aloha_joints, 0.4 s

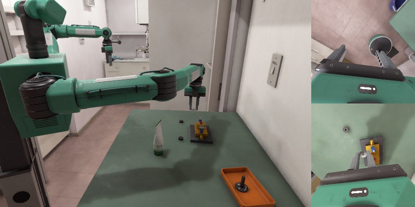R joints 93 12 -94 53 -86 89 -19, 762 -90 1138, -1 -1 -100, 86 -51 0, 23. L joints 12 120 -5 110 120 -87 15, 418 525 1319, 0 0 -100, 0 -100 0, 110. Torso joints 780. Base. Camera 189 -931 1546, 35 86 -36, 92 -38 -1
[0.201, 2.086, -0.088, 1.912, 2.090, -1.522, 0.255, 1.00, 1.616, 0.215, -1.646, 0.926, -1.500, 1.551, -0.331, 0.21, 0.780, 0.000, 0.000, 0.000]

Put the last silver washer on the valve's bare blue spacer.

[0.204, 2.085, -0.091, 1.912, 2.089, -1.523, 0.253, 1.00, 1.615, 0.219, -1.646, 0.817, -1.503, 1.558, -0.442, 0.18, 0.780, 0.000, 0.000, 0.000]
